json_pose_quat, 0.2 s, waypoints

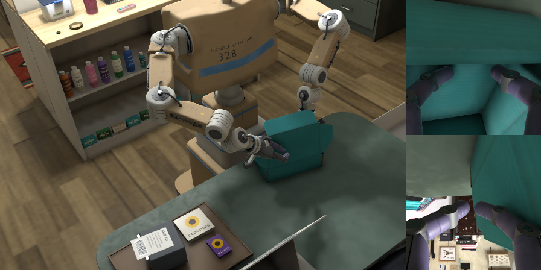R 501 -129 145, 8 79 -61, -99 14 5, 5, tips 0 -12 144, 0 9 145. L 452 -9 25, 20 -33 -92, 97 -3 23, 40, tips 0 27 146, 0 -29 147. Base. Camera 1356 -911 1196, -67 38 -64, 55 83 -9
{"right": {"position": [0.501, -0.129, 0.145], "rotation": [0.316, -0.579, 0.687, 0.306], "gripper": 0.005, "thumb": [0.000, -0.012, 0.144], "index": [0.000, 0.009, 0.145]}, "left": {"position": [0.452, -0.009, 0.025], "rotation": [0.195, 0.718, 0.667, -0.039], "gripper": 0.040, "thumb": [0.000, 0.027, 0.146], "index": [0.000, -0.029, 0.147]}, "base": [0.000, 0.000, 0.000]}

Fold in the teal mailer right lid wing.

{"right": {"position": [0.500, -0.129, 0.144], "rotation": [0.314, -0.585, 0.685, 0.300], "gripper": 0.000, "thumb": [0.000, 0.001, 0.138], "index": [0.000, -0.008, 0.136]}, "left": {"position": [0.452, -0.008, 0.014], "rotation": [0.198, 0.717, 0.668, -0.031], "gripper": 0.057, "index": [0.000, -0.046, 0.151]}}
